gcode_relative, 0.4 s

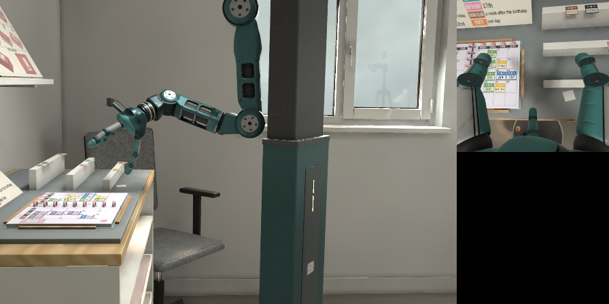R 380 263 996, 50 42 -75, 18 -90 -39, 148, tips 0 -84 153, 73 42 152, -73 42 153. Base. Camera -799 1478 1205, 52 -84 -12, -85 -53 2

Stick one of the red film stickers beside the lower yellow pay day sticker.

G91 G1 X-16.8 Y-36.6 Z-18.3 A-2.6 B-3.9 C7.5 S147.8
M100 (thumb) 0.0 1.2 -0.1
